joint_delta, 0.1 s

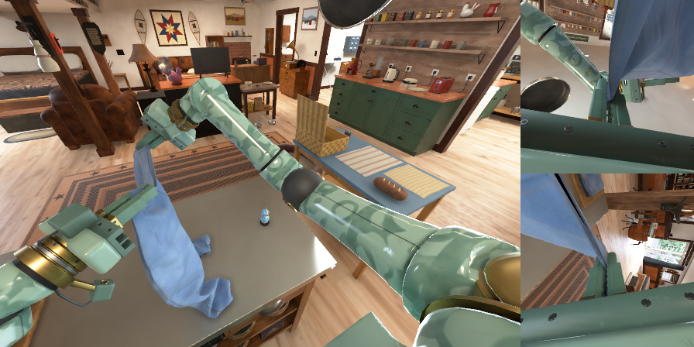R joints 68 4 -32 70 95 -89 -102, 595 44 1391, 30 79 -53, 0 56 83, 4. L joints 44 49 -54 140 19 -37 -116, 405 37 1392, 63 -78 3, 78 63 -1, 4. Torso joints 563. Base. Head -26 37. Camera 95 -38 1621, 72 -35 -60, -44 -90 0

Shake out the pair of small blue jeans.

R499473481471464519487496 L462559506491474601482496 B500500500 E501500
